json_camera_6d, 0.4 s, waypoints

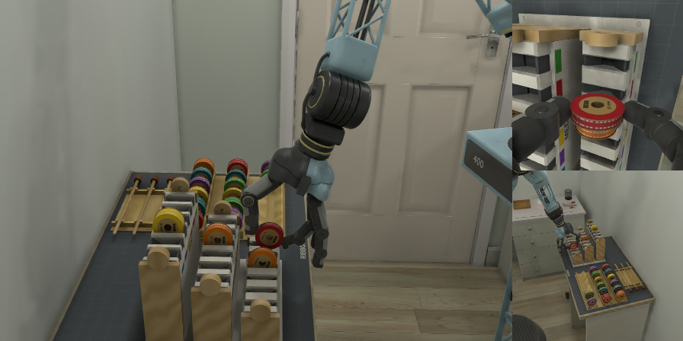R 29 111 1140, -38 82 43, 92 35 14, 46, tips 0 -36 175, 30 95 177, 0 33 178, -30 94 176. Base. Camera 727, 0 -90 -44
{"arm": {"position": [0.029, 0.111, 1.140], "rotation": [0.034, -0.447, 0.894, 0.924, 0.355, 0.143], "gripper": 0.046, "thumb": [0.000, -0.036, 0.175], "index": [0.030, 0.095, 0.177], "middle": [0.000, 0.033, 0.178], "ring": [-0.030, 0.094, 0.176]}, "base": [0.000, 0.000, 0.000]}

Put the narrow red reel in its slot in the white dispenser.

{"arm": {"position": [0.022, 0.131, 1.150], "rotation": [0.033, -0.447, 0.894, 0.924, 0.354, 0.143], "gripper": 0.031, "thumb": [0.000, -0.027, 0.173], "index": [0.030, 0.095, 0.177], "middle": [0.000, 0.019, 0.174], "ring": [-0.030, 0.094, 0.176]}, "base": [0.000, 0.000, 0.000]}
